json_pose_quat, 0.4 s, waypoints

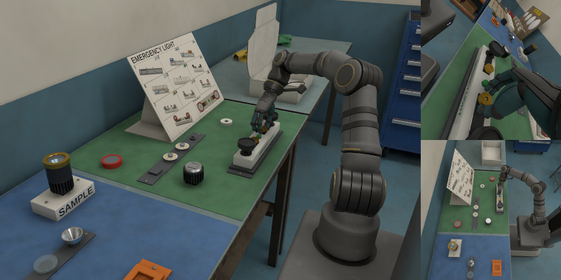R 370 -266 843, 1 -1 -100, 34 94 0, 29, tips 12 17 104, 20 58 105, 6 59 105. Base. Camera 59 757 1357, 38 -80 -47, -90 -44 1
{"arm": {"position": [0.370, -0.266, 0.843], "rotation": [0.003, 0.174, 0.985, -0.002], "gripper": 0.029, "thumb": [0.012, 0.017, 0.104], "index": [0.020, 0.058, 0.105], "middle": [0.006, 0.059, 0.105]}, "base": [0.000, 0.000, 0.000]}

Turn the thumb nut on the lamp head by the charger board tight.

{"arm": {"position": [0.369, -0.266, 0.842], "rotation": [0.000, -0.059, 0.998, 0.000], "gripper": 0.016, "thumb": [0.013, 0.020, 0.104], "index": [0.020, 0.051, 0.105], "middle": [0.005, 0.051, 0.105]}}
